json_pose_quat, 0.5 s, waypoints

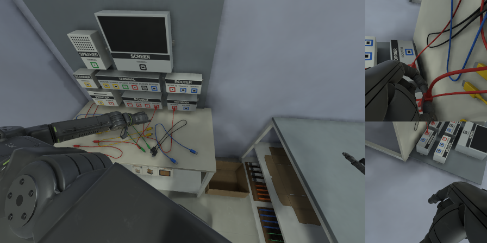R 501 -359 1155, 90 -8 -42, 9 100 0, 61, tips 13 -11 103, 13 89 104, 5 37 63, -9 34 56, -18 33 50. L 414 477 947, 45 45 -77, -71 70 0, 2, tips 14 -29 90, 18 -49 92, 6 -38 53, -8 -36 47, -18 -35 42. Base. Head 30 50. Camera 119 39 1502, 56 32 -76, 50 -87 0
{"right": {"position": [0.501, -0.359, 1.155], "rotation": [0.537, 0.037, 0.843, -0.023], "gripper": 0.061, "thumb": [0.013, -0.011, 0.103], "index": [0.013, 0.089, 0.104], "middle": [0.005, 0.037, 0.063], "ring": [-0.009, 0.034, 0.056], "little": [-0.018, 0.033, 0.050]}, "left": {"position": [0.414, 0.477, 0.947], "rotation": [0.312, -0.363, 0.868, 0.131], "gripper": 0.002, "thumb": [0.014, -0.029, 0.090], "index": [0.018, -0.049, 0.092], "middle": [0.006, -0.038, 0.053], "ring": [-0.008, -0.036, 0.047], "little": [-0.018, -0.035, 0.042]}, "base": [0.000, 0.000, 0.000], "head": [0.524, 0.868]}

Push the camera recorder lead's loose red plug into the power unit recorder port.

{"right": {"position": [0.501, -0.359, 1.153], "thumb": [0.013, -0.010, 0.103], "index": [0.014, 0.089, 0.104], "middle": [0.005, 0.036, 0.063]}, "left": {"position": [0.414, 0.477, 0.945], "gripper": 0.000, "thumb": [0.016, -0.040, 0.084], "index": [0.018, -0.037, 0.084], "ring": [-0.009, -0.035, 0.047]}}
